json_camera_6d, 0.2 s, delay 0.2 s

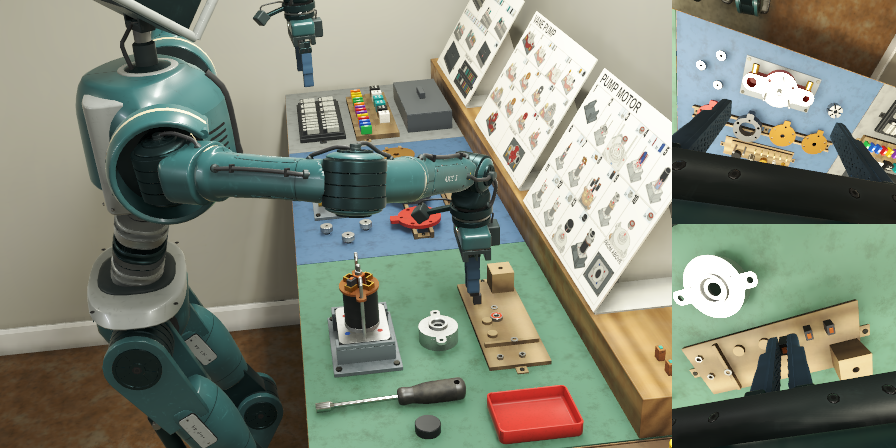R 234 101 1490, 8 89 45, -2 -45 89, 9. L -67 -325 1868, 8 89 45, -15 -43 89, 110. Base. Camera 845, -8 -89 -45
{"right": {"position": [0.234, 0.101, 1.490], "rotation": [-0.996, 0.083, 0.023, -0.016, -0.447, 0.894], "gripper": 0.009}, "left": {"position": [-0.067, -0.325, 1.868], "rotation": [-0.985, 0.138, -0.104, -0.155, -0.434, 0.888], "gripper": 0.110}, "base": [0.000, 0.000, 0.000]}

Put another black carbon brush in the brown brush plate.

{"right": {"position": [0.161, 0.068, 1.455], "rotation": [-0.973, -0.032, 0.230, 0.219, -0.454, 0.864], "gripper": 0.007}, "left": {"position": [-0.067, -0.325, 1.868], "rotation": [-0.985, 0.138, -0.104, -0.154, -0.434, 0.888], "gripper": 0.110}, "base": [0.000, 0.000, 0.000]}
